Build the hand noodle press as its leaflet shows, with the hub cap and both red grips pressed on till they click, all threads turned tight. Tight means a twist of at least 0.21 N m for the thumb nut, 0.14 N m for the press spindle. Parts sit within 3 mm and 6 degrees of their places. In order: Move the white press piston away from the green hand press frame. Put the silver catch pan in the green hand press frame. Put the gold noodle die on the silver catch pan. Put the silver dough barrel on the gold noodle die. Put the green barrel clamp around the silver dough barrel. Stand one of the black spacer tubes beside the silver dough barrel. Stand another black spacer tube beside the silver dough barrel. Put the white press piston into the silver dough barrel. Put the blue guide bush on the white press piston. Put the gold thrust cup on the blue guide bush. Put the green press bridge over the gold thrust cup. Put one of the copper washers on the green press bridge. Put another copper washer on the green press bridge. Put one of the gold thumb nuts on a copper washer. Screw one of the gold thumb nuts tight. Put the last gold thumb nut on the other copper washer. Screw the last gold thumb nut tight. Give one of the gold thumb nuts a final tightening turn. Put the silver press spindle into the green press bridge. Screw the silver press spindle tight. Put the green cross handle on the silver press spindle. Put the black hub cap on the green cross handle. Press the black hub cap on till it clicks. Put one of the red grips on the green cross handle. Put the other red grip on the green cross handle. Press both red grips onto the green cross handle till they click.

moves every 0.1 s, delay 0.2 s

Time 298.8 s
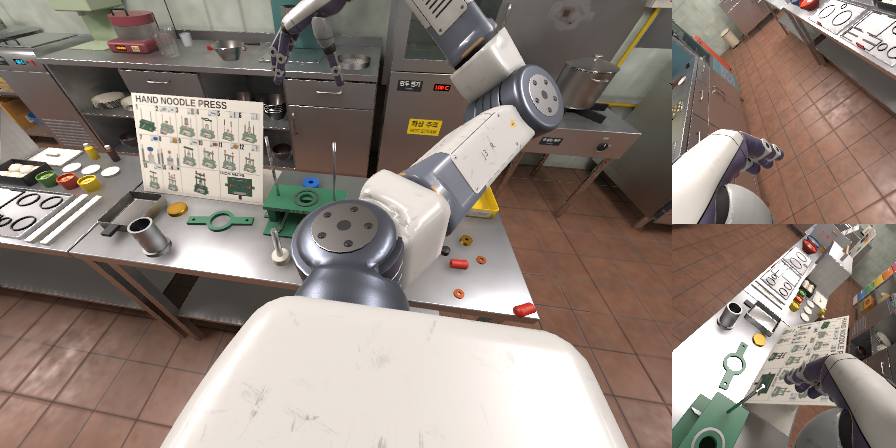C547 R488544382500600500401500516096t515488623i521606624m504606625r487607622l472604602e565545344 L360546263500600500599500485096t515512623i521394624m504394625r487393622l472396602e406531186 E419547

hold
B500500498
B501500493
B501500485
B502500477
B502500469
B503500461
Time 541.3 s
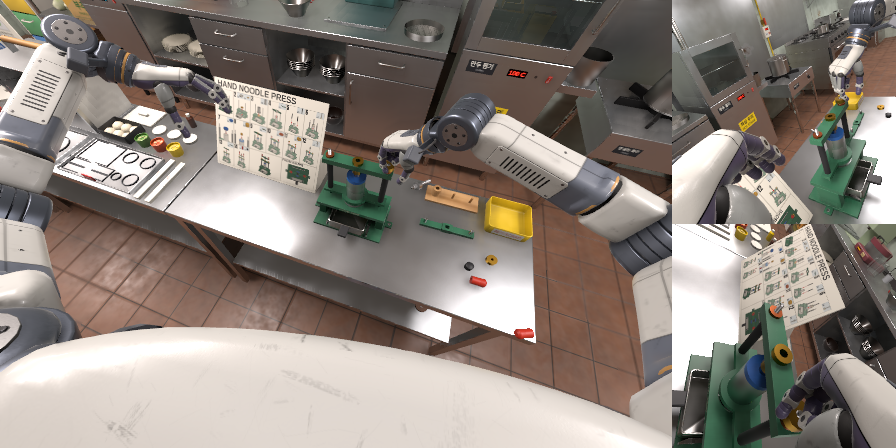C558 R534620360500600500436500577022t515519624i517569625m506544574r490540566l479539560e612579287 L428593374539590479415526454090t515506624i520401625m504401625r488401621l472401605e383576298 E509558

R509501514i497506500
R511500508i498500500
R511500503i500495500
R512499500i501494500
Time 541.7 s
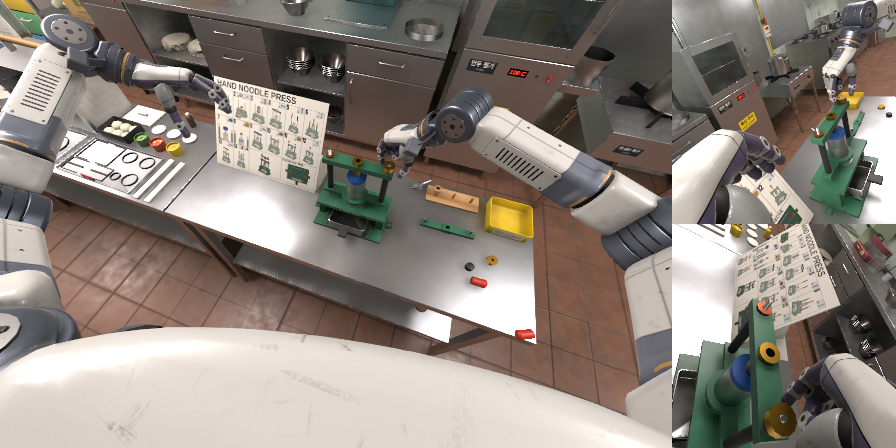C558 R536620364500600500437500577028t515519624i514581626m506544574r490540566l479539560e610578288 L428593374539590479415526454090t515506624i520401625m504401625r488401621l472401605e382576297 E509558

R511500497i501493499
R511500493i501492499
R509501490i501491499
R506500486i501490499
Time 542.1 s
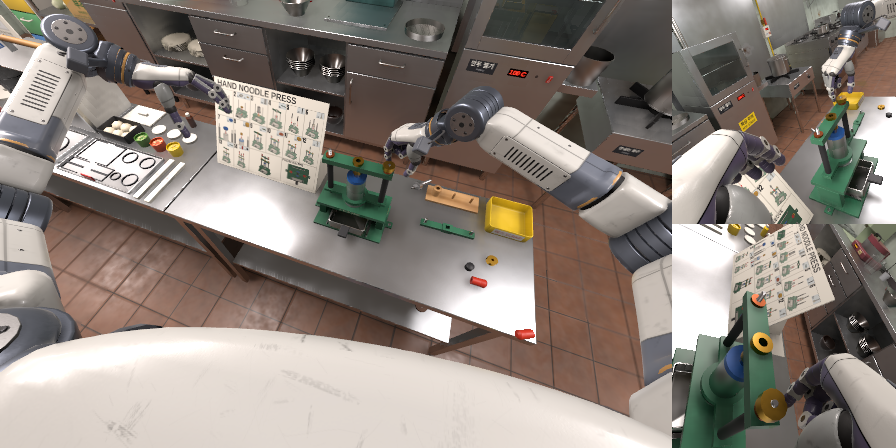C558 R541620364500600500437500577027t515519624i514579626m506544574r490540566l479539560e613578285 L428593374539589479415526454090t515506624i520401625m504401625r488401621l472401605e383576297 E509558

R501500484i502489499
R495500484
R489501486i503491499
R485501489i502496500
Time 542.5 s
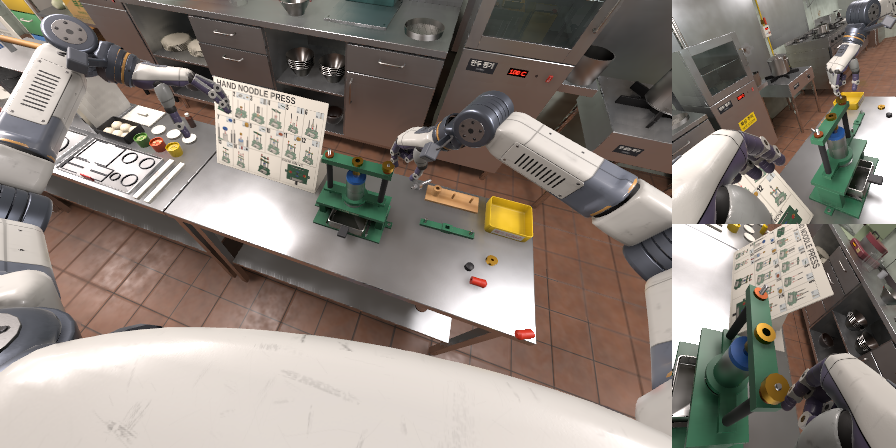C558 R543620360500600501438499578023t515519624i514571625m506544574r490540566l479539560e615578283 L428593374539590479415526454090t515506624i520401625m504401625r488401621l472401605e382576297 E509558

R484502494i501501501
R484502498i500505501
R487501504i500506501
R489501507i499510502
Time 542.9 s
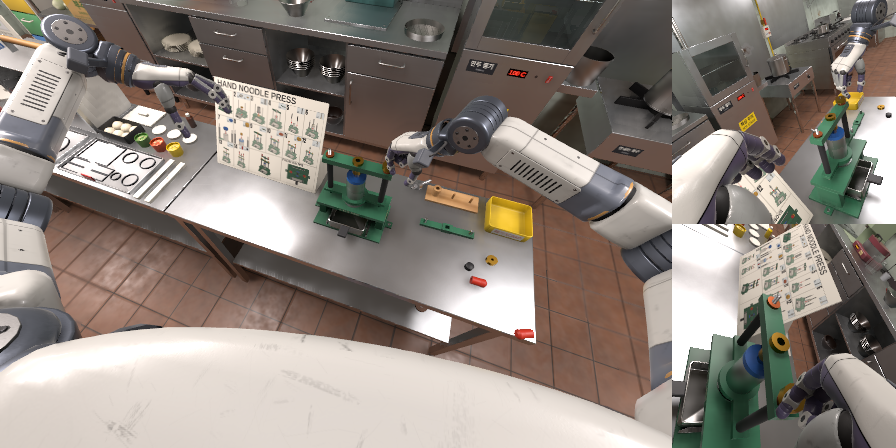C558 R538620358500600500437500578019t515519624i517563624m506544574r490540566l479539560e615579284 L428593374539590479415526454090t515506624i520401625m504401625r488401621l472401605e382576298 E509558

R491501511i499513502
R494501514i498515502
R498501517i497517502
R505501518i497518502
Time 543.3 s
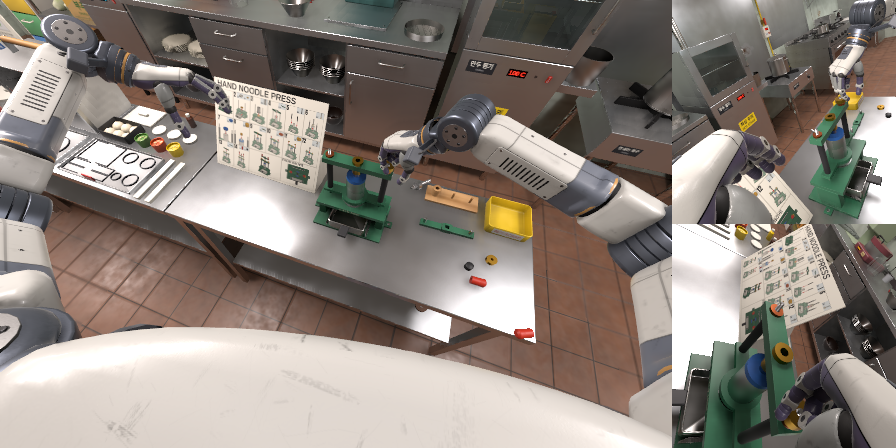C558 R535620360500600500436500577019t515519624i517563624m506544574r490540566l479539560e612579287 L428593374539590479415526454090t515506624i520401625m504401625r488401621l472401605e382576298 E509558

R507501517i497514501
R503501513i497504500e495495506
R496497507i500494499
R496490503i501492499
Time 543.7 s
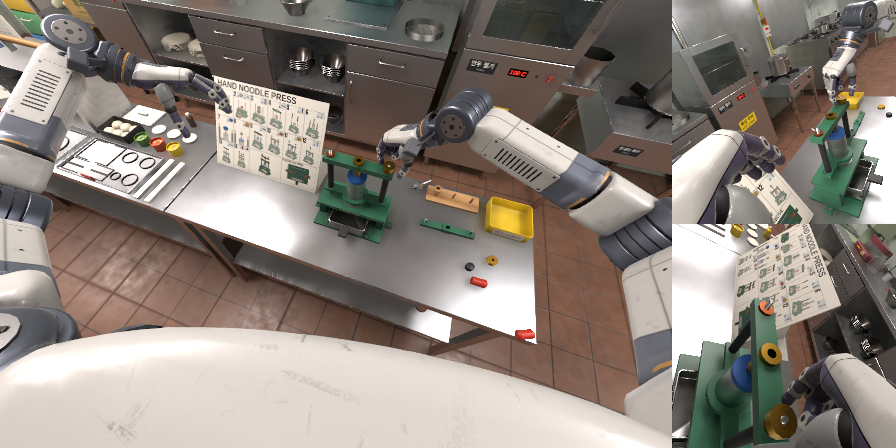C558 R536620364500600500437500577029t515519624i514583626m506544574r490540566l479539560e610579288 L428593374539590479415526454090t515506624i520401625m504401625r488401621l472401605e382576297 E509558

R497488501i501493500
hold
Ri500498500
hold
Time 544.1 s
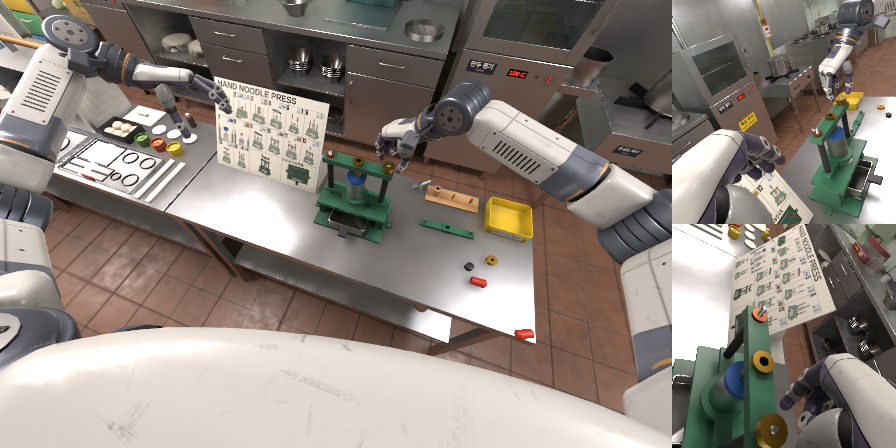C558 R535617366500600500437500577025t515519624i515575626m506544574r490540566l479539560e609577290 L428594374539590479415526454090t515506624i520401625m504401625r488401621l472401605e383576298 E509558

hold
R499494499
R502487499
R512480495500502500500
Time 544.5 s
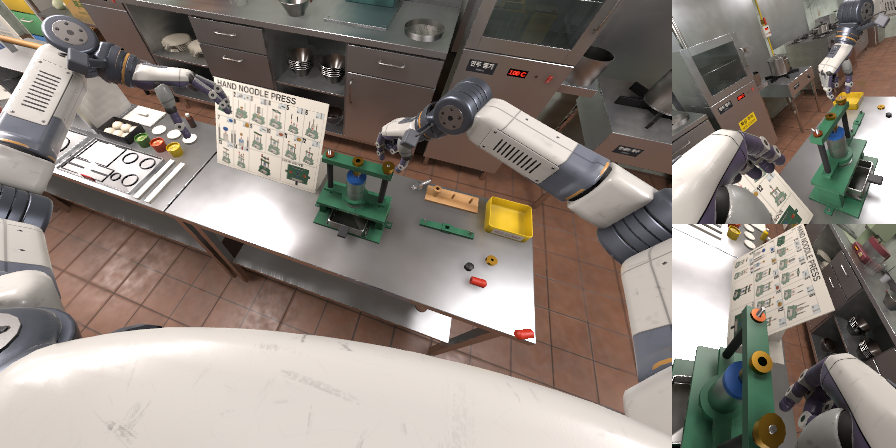C558 R534617366500600500437500577025t515519624i515574625m506544574r490540566l479539560e608577290 L428593374539590479415526454090t515506624i520401625m504401625r488401621l472401605e382576298 E509558

R526478490500505500500
R540479483500507500500
R549482479500508500500t500499500i500501500
R553486477500509500500
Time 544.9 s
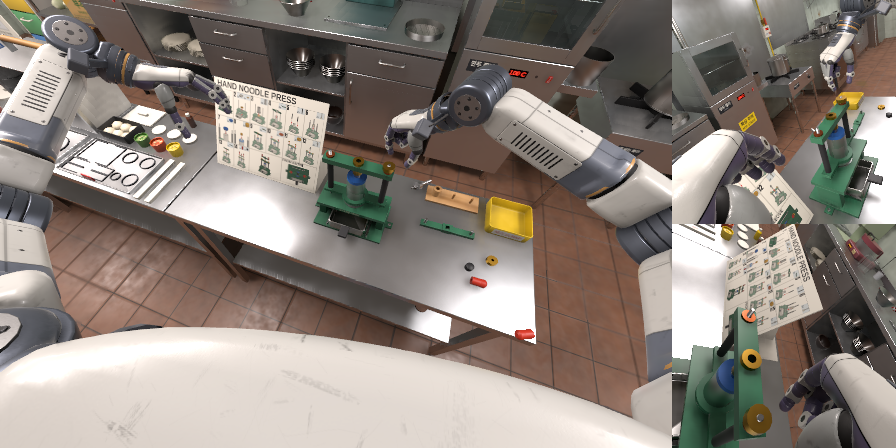C558 R542609363500600500441500580025t515519624i515574625m506544574r490540566l479539560e615573285 L428594374539589479415526454090t515506624i520401625m504401625r488401621l472401605e383576297 E509558

R553490477499510500500i500501500
R554494477499510500500e531488459
R554496477499509500500t500499500i500501500
R554498477500509500500
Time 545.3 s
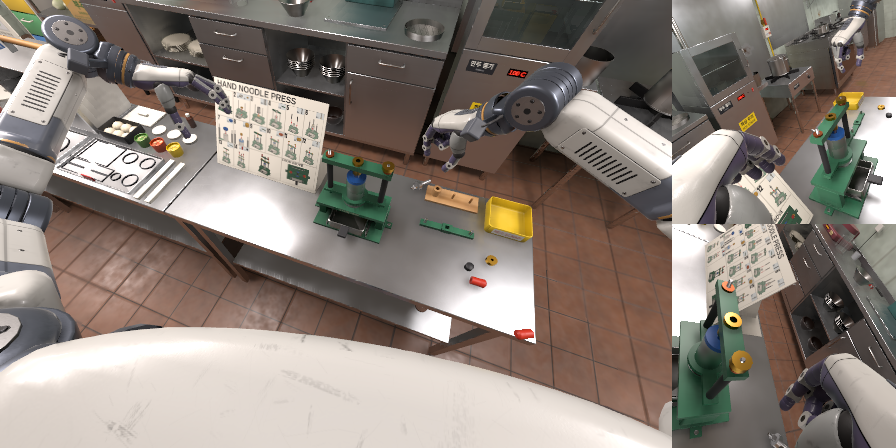C558 R563605354500600500451500587026t515518624i515575625m506544574r490540566l479539560e627570271 L428593374539590479415526454090t515506624i520401625m504401625r488401621l472401605e382576297 E509558

R555500476500510500500t500498500i500501500
R554506477500510500500
R553513477499509500500i500501500
R548522479499508500500
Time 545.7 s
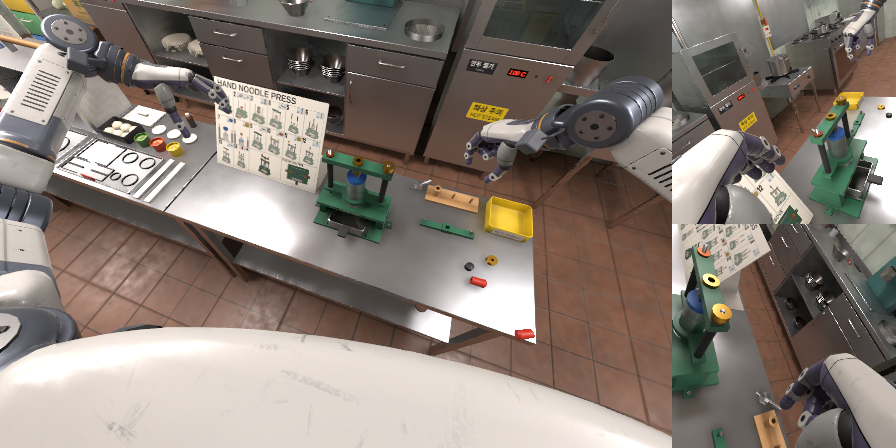C558 R583605345500600501463499593028t515517624i515576625m506544574r490540566l479539560e636566253 L428593374539590479415526454090t515506624i520401625m504401625r488401621l472401605e382576298 E509558

R545530481500508499500
R539540484500507499500
R533546487500506500500
R527552489500504500500
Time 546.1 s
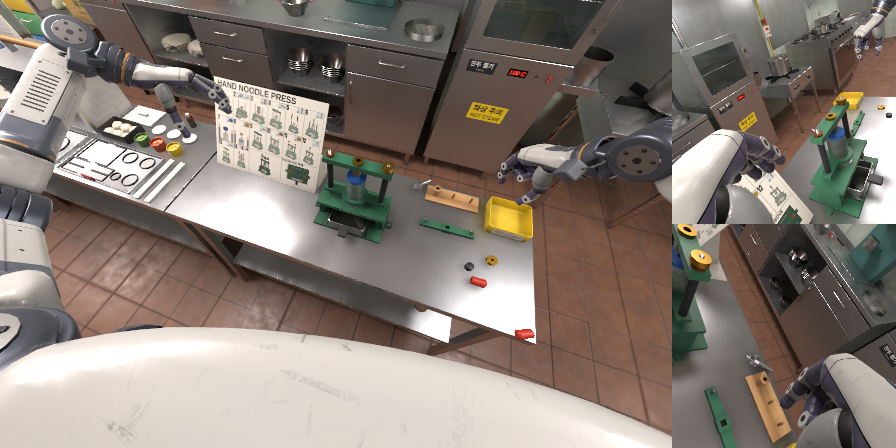C558 R600615337500600500473500596029t515517624i515577625m506544574r490540566l479539560e640564239 L428593374539590479415526454090t515506624i520401625m504401625r488401621l472401605e382576298 E509558

R522554490500504500500
R520556491500504500500
R520555491500504500500
R520555492500503500500e498510501
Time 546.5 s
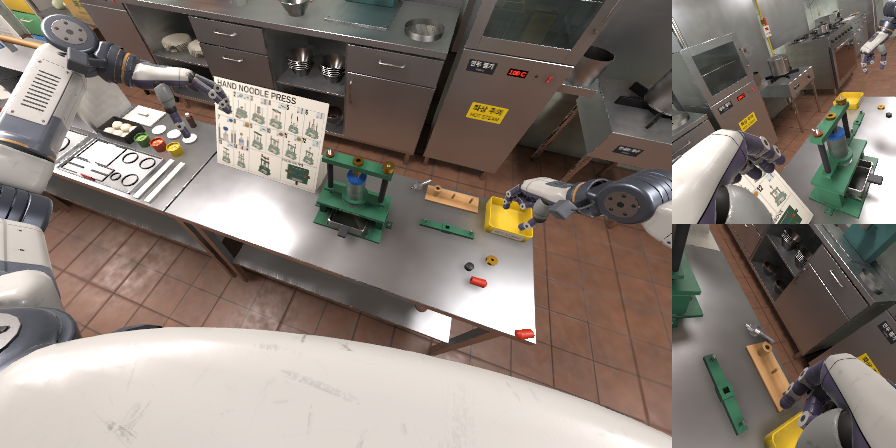C558 R610635333500600500478500598029t515517624i515577625m506544574r490540566l479539560e640566234 L428593374539590479415526454090t515506624i520401625m504401625r488401621l472401605e382576298 E509558

R520555491500503499500e497512505
R518552492500503499500
R515547493500503500500
R510535496
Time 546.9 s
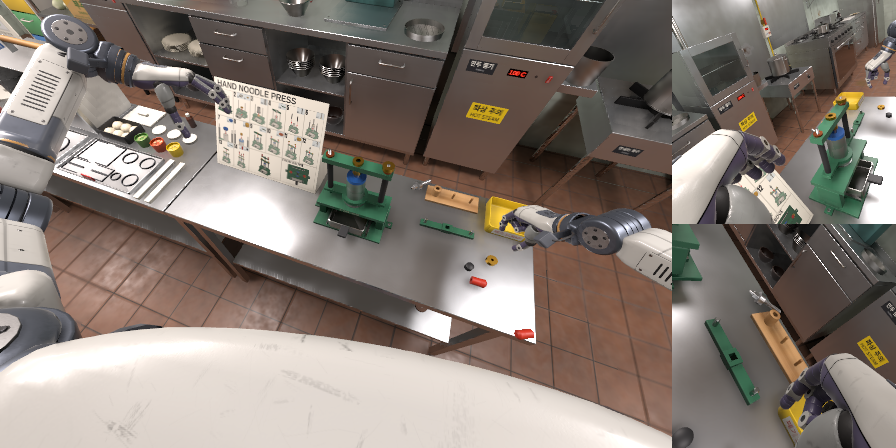C558 R617656330500600500482500598029t515517624i515577625m506544574r490540566l479539560e639571235 L428593374539590479415526454090t515506624i520401625m504401625r488401621l472401605e382576298 E509558

R505523498501501500500
R501511500
hold
hold
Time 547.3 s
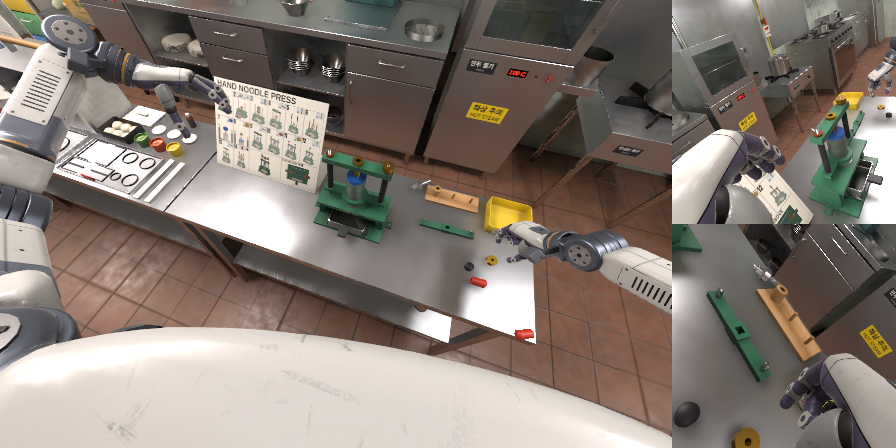C558 R620666329500600500484500599029t515517624i515577625m506544574r490540566l479539560e638575237 L428593374539590479415526454090t515506624i520401625m504401625r488401621l472401605e382576297 E509558

hold
R500504500
R500510500
R500520499
R501527500
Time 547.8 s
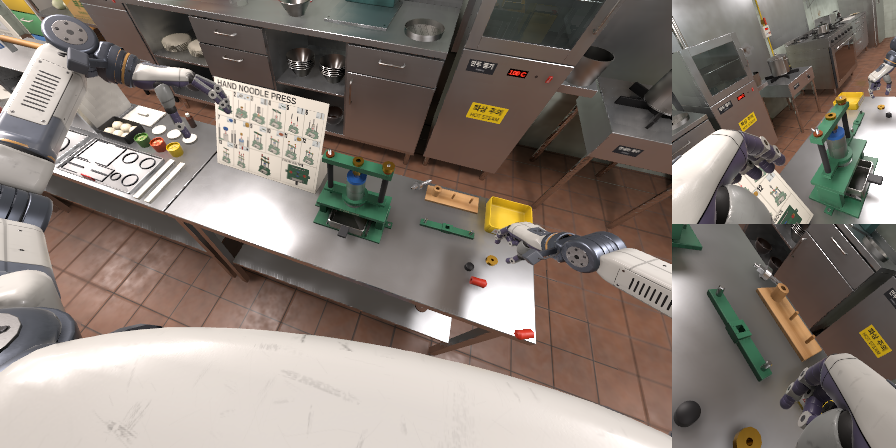C558 R620667329500600500484500599029t515517624i515577625m506544574r490540566l479539560e638576237 L428593374539590479415526454090t515506624i520401625m504401625r488401621l472401605e382576298 E509558

R500530500499500500500
R501528500
R500522500
R500516500
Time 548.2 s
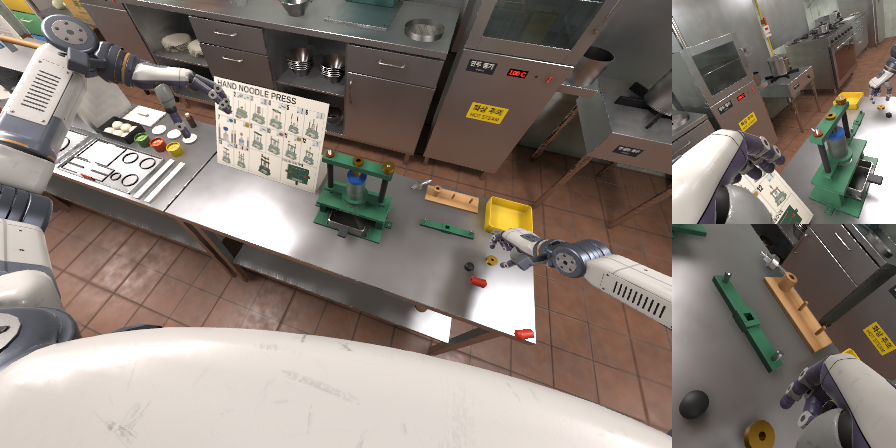C558 R620677329500600499484500599029t515517624i515577625m506544574r490540566l479539560e635582240 L428593374539590479415526454090t515506624i520401625m504401625r488401621l472401605e382576298 E509558

R500508500
hold
R501501500
hold
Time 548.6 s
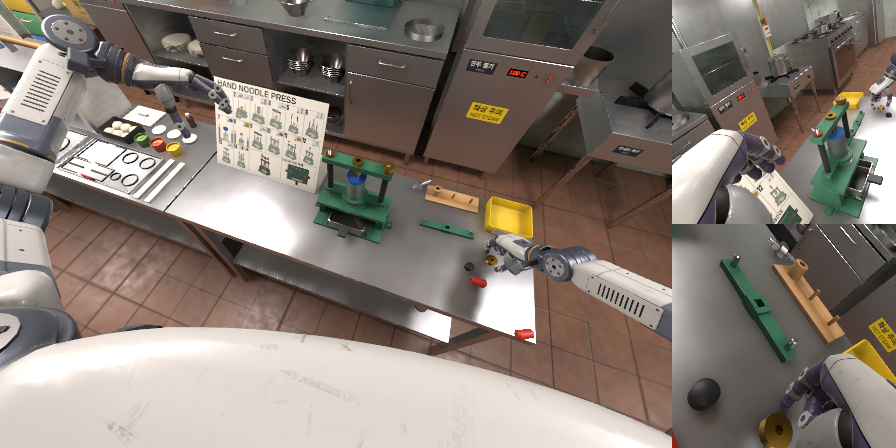C558 R620682329500600499484501599029t515517624i515577625m506544574r490540566l479539560e634584242 L428593374539590479415526454090t515506624i520401625m504401625r488401621l472401605e382576298 E509558

hold
Rt500505500i499495500
hold
Ri500495500
Rt500504500i500495500
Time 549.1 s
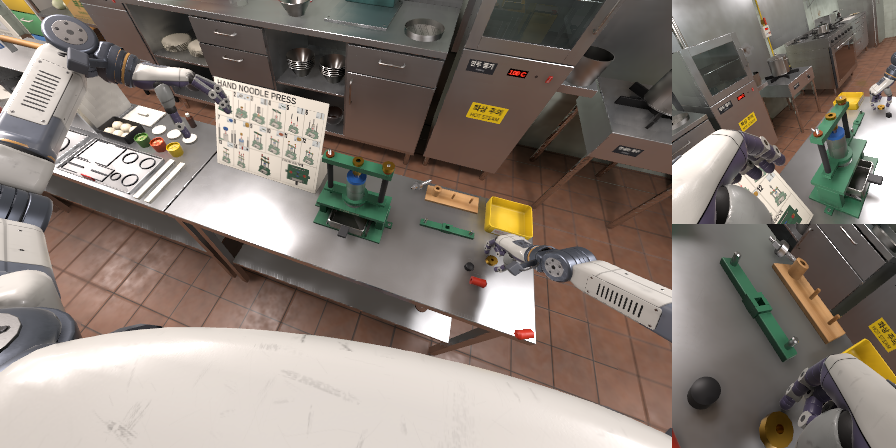C558 R620682329500600500484500599024t515520624i515574625m506544574r490540566l479539560e634584242 L428593374539590479415526454090t515506624i520401625m504401625r488401621l472401605e382576298 E509558

Ri500495500
Rt500503500i500495500
Rt500503500i500494500
Rt500503500i500494500
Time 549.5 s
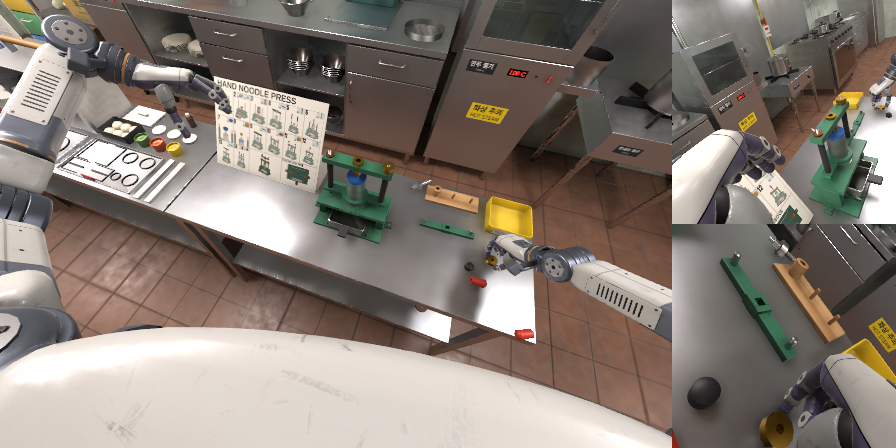C558 R620682329500600500484500599018t515523624i515569626m506544574r490540566l479539560e634584242 L428593374539590479415526454090t515506624i520401625m504401625r488401621l472401605e382576298 E509558

Rt500503500i500499499
Rt500502500i500496499
Rt500506499i501492498m500500498r500500498l500500498
Rt501510498i502488497m500500497r500500497
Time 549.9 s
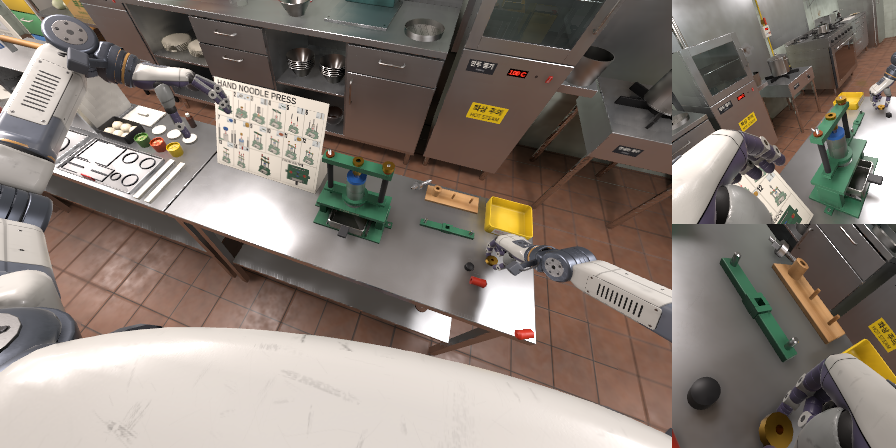C558 R620682329500600500484501599016t515525624i515567625m506544574r490540566l479539560e634584242 L428593374539590479415526454090t515506624i520401625m504401625r488401621l472401605e382576298 E509558

Rt501511497m500500497l501500497
Rt501512497i501488497m500500497r500500497
R500496500i501489497m500500497r500500497l501501497
R500490500m500500497r500500497
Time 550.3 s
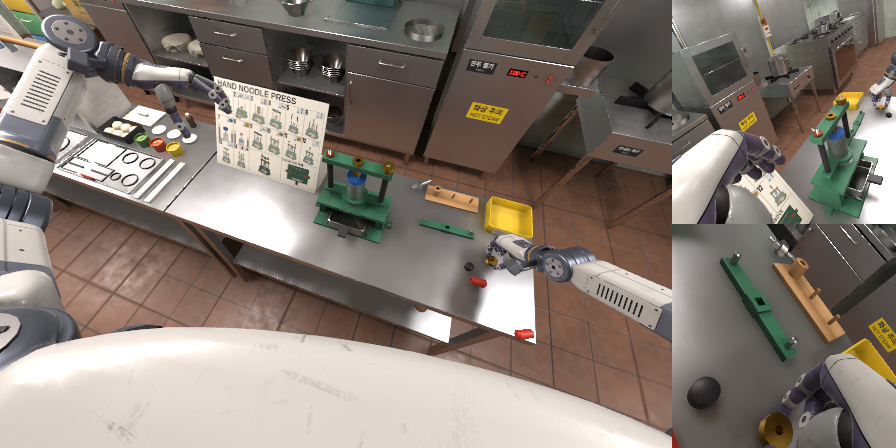C558 R620682329500600499484501599014t515525624i516565625m506544571r490540563l479539557e634584242 L428593374539590479415526454090t515506624i520401625m504401625r488401621l472401605e382576298 E509558

R497478501m500500497r500500497l500500498
R491466504m500500497r500500497l500500498
R485454506500499500500
R481448508m500500497r500501498l500501498
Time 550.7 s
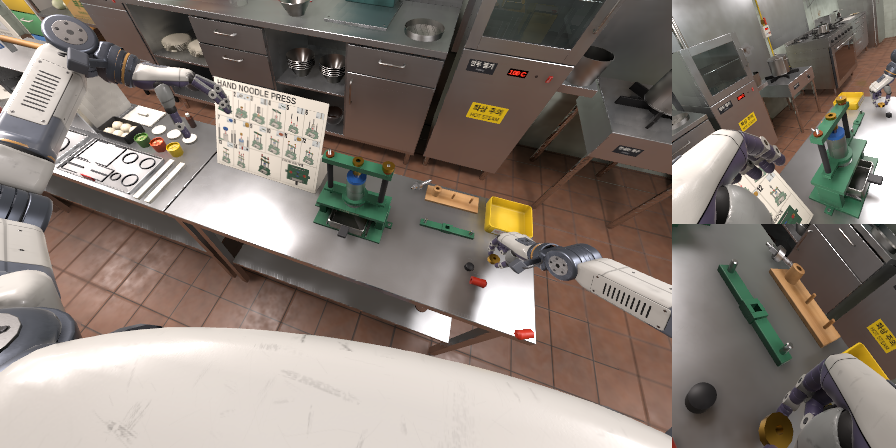C558 R619675329500600500484500599014t515525624i515565625m506544567r491540559l479540554e635581239 L428593374539590479415526454090t515506624i520401625m504401625r488401621l472401605e382576297 E509558

R478444509500499500500
R477444510500499500500m500500497r499501498e506480498
R477444510500498500500
R478443510m500501499r499501499l500501499
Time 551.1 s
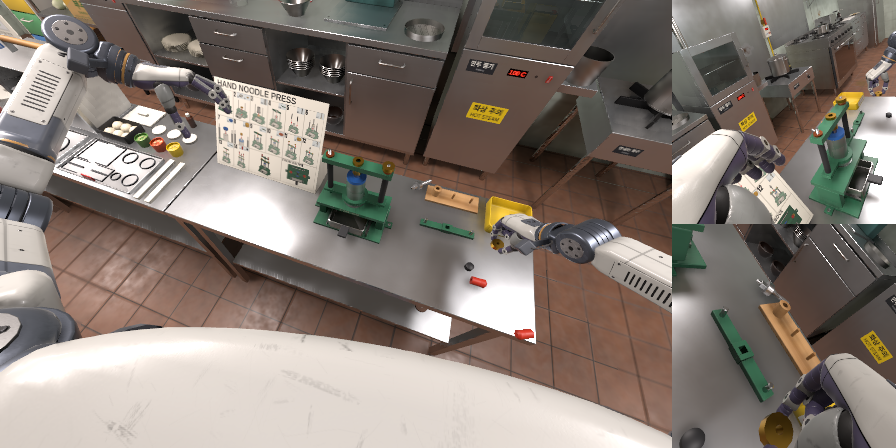C558 R611655333500600500482500598014t515525624i515565625m506544564r490541557l479541552e638574237 L428593374539590479415526454090t515506624i520401625m504401625r488401621l472401605e382576298 E509558

R477444509500498501500
R477444509
R477445509500498500500r500502499
R477444510
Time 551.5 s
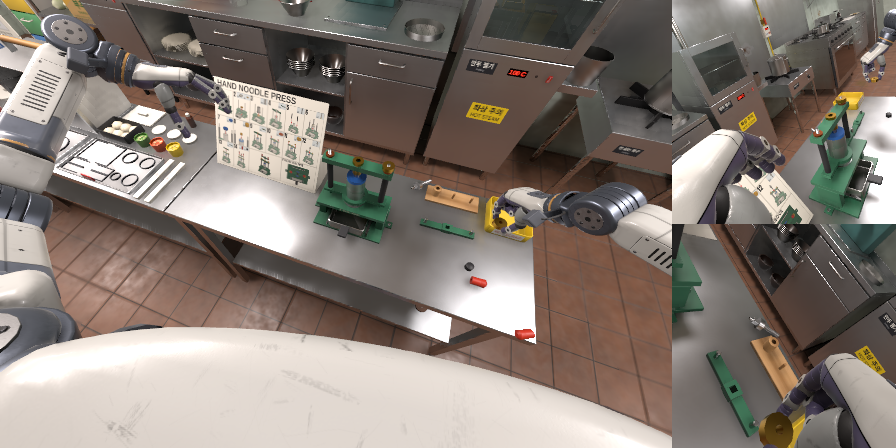C558 R602634336500600500480500598015t515525624i515565625m506545563r490542556l478542551e639568238 L428593374539590479415526454090t515506624i520401625m504401625r488401621l472401605e382576298 E509558

R475445511499498500500
R471449512
R464455515500498500500e493497532
R458462518500497500500
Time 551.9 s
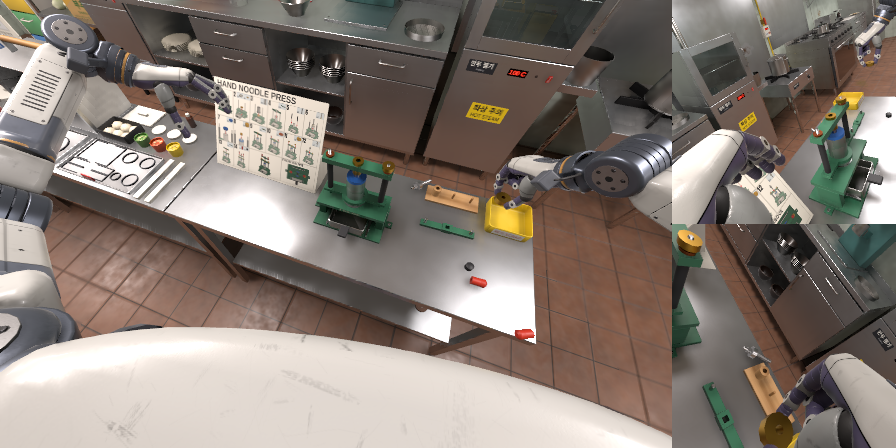C558 R593613340500600500478500598015t515525624i515565625m506545563r490543556l478542551e638567244 L428593374539590479415526454090t515506624i520401625m504401625r488401621l472401605e382576298 E509558

R451471521500497500500
R447480522500497500500
R445489523500497500500
R444495523500496500500
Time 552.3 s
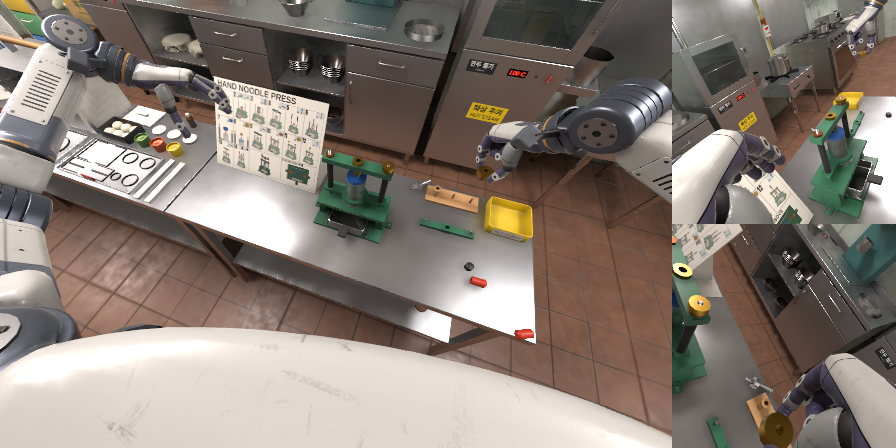C558 R576602347500600500475500597015t515525624i515565625m506545563r490543556l478542551e633568260 L428593374539590479415526454090t515506624i520401625m504401625r488401621l472401605e382576298 E509558

R443499523500496500500
R443500523501496500500e467503545
R443500523501497500500
R444500523500497500500
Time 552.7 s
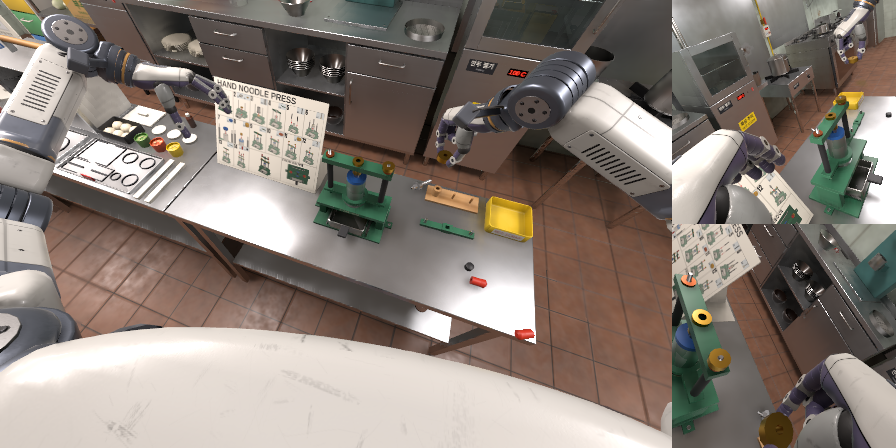C558 R554600356500600500470500595015t515525624i515565625m506545563r490543556l478542551e622570279 L428593374539590479415526454090t515506624i520401625m504401625r488401621l472401605e382576298 E509558

R444502523500497500500
R443503524500496500500
R444505523501496500500
R444506523501497501500e455500528
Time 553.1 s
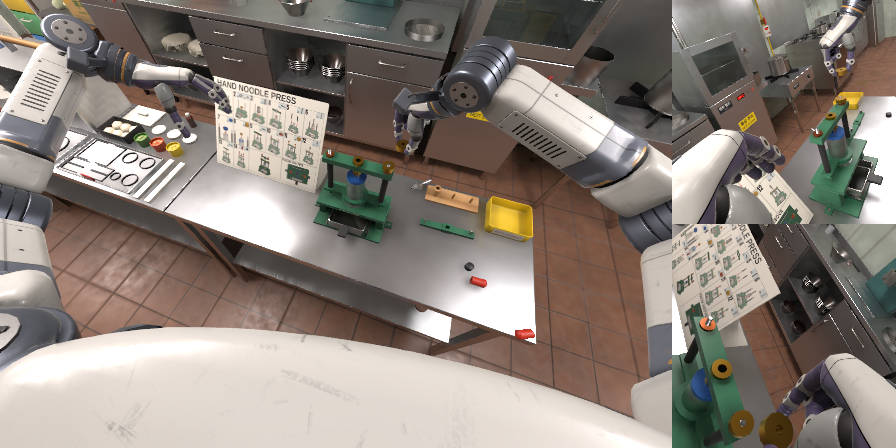C558 R533601365501600499466501594015t515525624i515565625m506545563r490543556l478542551e606571294 L428593374539590479415526454090t515506624i520401625m504401625r488401621l472401605e382576298 E509558

R445509522501497501500e454499525
R445511522501497500500
R447513522501497500500
R450514521501497500500
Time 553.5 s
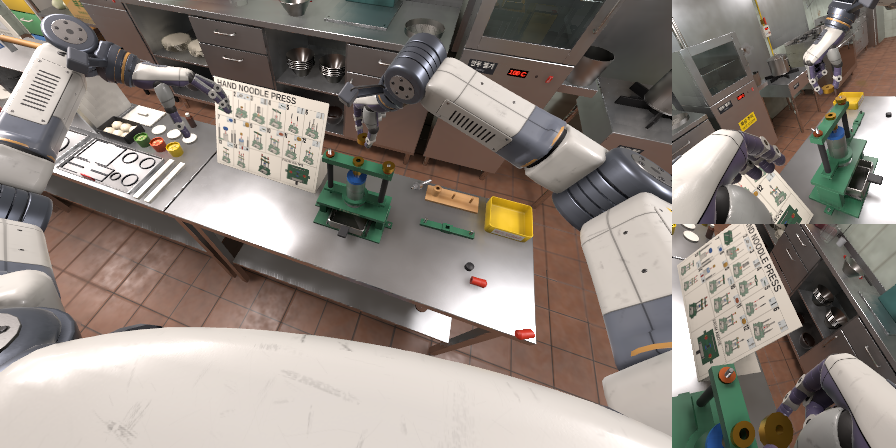C558 R512604374500600500462500592015t515525624i515565625m506545563r490543556l478542551e588571304 L428593374539590479415526454090t515506624i520401625m504401625r488401621l472401605e382576298 E509558

R462515516
R479516508
R493513503
hold
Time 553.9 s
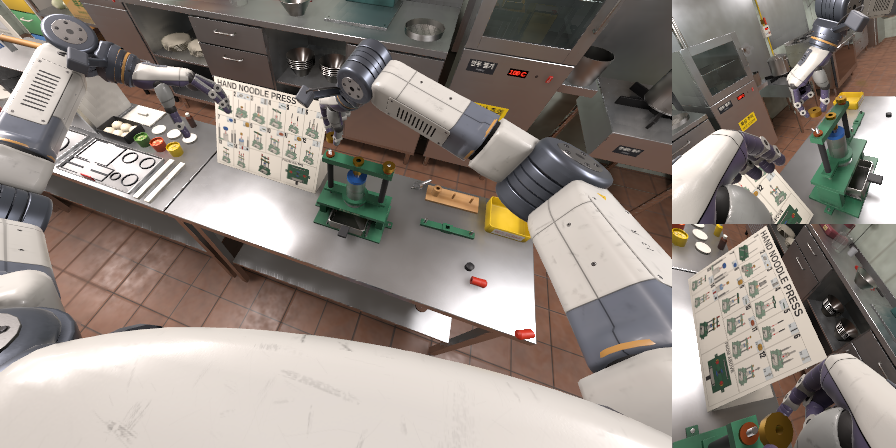C558 R498609380501600500459500591015t515525624i515565625m506545563r490543556l478542551e575572308 L428593374539590479415526454090t515506624i520401625m504401625r488401621l472401605e383576297 E509558

R501502500
R501500500500499500500
R500500500
hold
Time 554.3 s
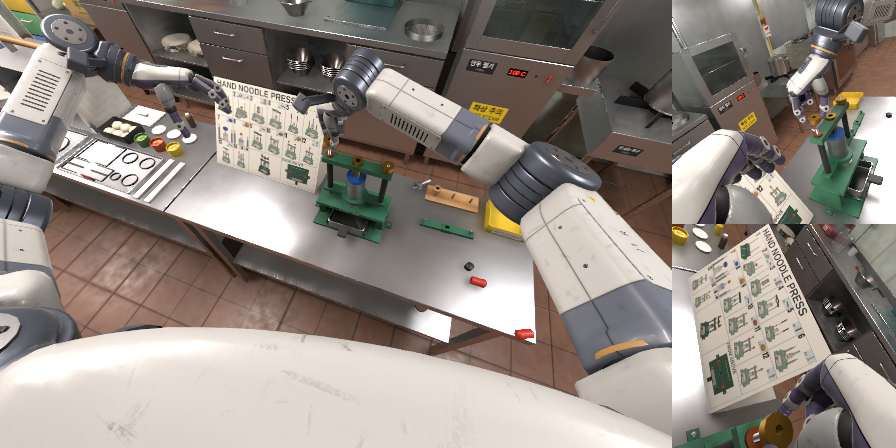C558 R497612381500600500459500591015t515525624i515565625m506545563r490543556l478542551e572573308 L428593374539590479415526454090t515506624i520401625m504401625r488401621l472401605e382576298 E509558

R500500500
R500502500
R500504501
R499506501499500501500
R499507501
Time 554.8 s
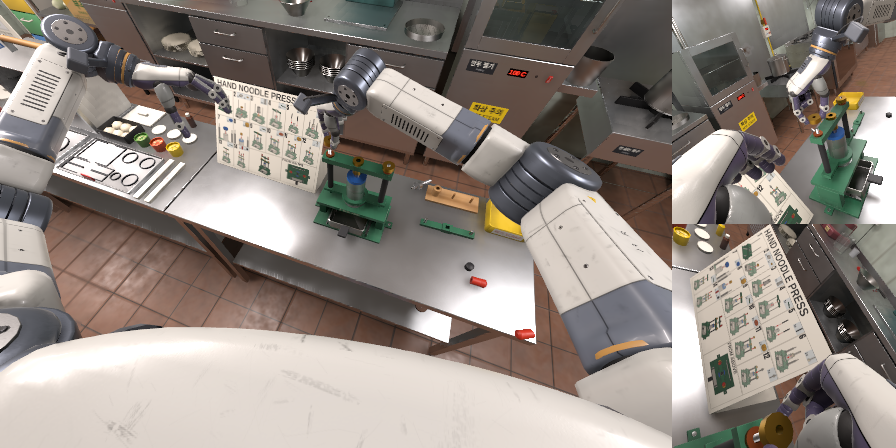C558 R497612381500600500459500591015t515525624i515565625m506545563r490543556l478542551e572574308 L428593374539590479415526454090t515506624i520401625m504401625r488401621l472401605e382576298 E509558

R500507500
R501507500
R501506500
R500505500
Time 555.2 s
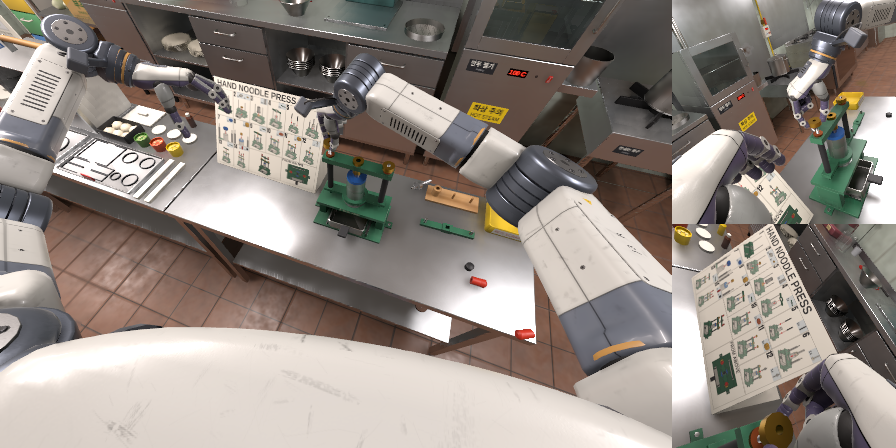C558 R497614381499600499459500591015t515525624i515565625m506545563r490543556l478542551e572575308 L428593374539590479415526454090t515506624i520401625m504401625r488401621l472401605e382576297 E509558

R500505500
R499505500
R500505500
R500504500
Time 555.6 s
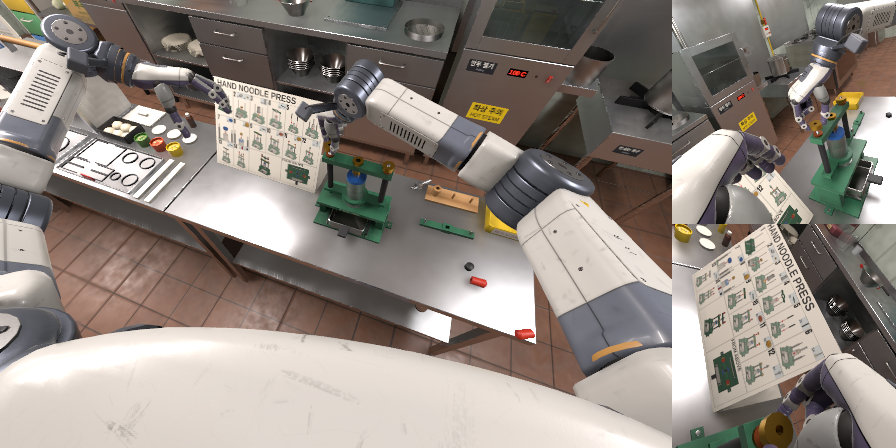C558 R497616381499600499459500591015t515525624i515565625m506545563r490543556l478542551e572576308 L428593374539590479415526454090t515506624i520401625m504401625r488401621l472401605e382576298 E509558

R500505500
R500504500
R500503500
hold
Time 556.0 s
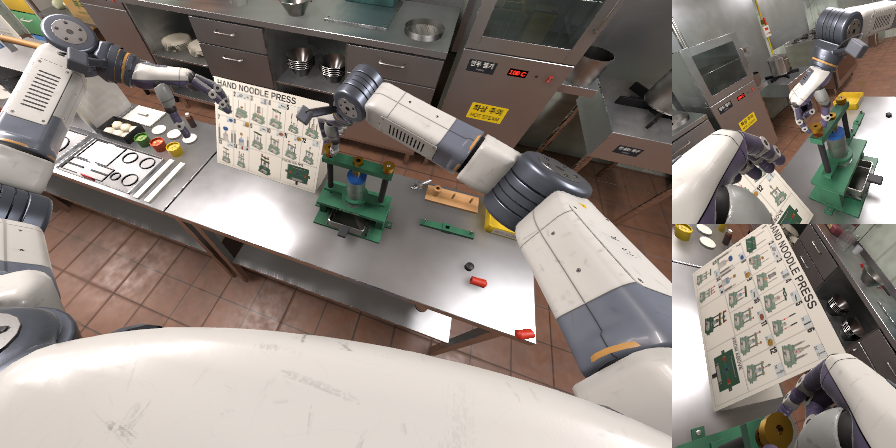C558 R497619381499600499459500591015t515525624i515565625m506545563r490543556l478542551e572577307 L428593374539590479415526454090t515506624i520401625m504401625r488401621l472401605e382576298 E509558

hold
Rt501508498i501493498
Rt500502500i500498500
Rt500498500i500502500
Rt500496500i500504500
Rt500494500i500508500m500500501r500499501l500500501
Ri500507500m500499505r500498504l500499503
